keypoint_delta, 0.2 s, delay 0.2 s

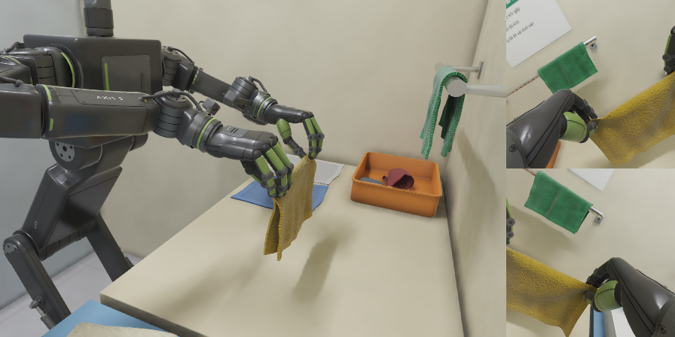R 56 238 574, 53 84 -6, 78 -52 -34, 2, tips 16 39 124, 21 56 125, 4 55 125, -13 55 121, -28 53 109. L 132 236 760, 40 84 -37, -78 52 34, 0, tips 17 -41 123, 21 -57 125, 4 -55 125, -12 -52 121, -27 -53 109. Base. Camera 1293, 2 34 94, 100 -5 0

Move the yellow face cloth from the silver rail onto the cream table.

R492541471501499501494504504t501514495i499492497m500496498r500500500l500500500 L492541473501498500494503503t500487495i500509497m500503499r500500500l500500500 B500500500
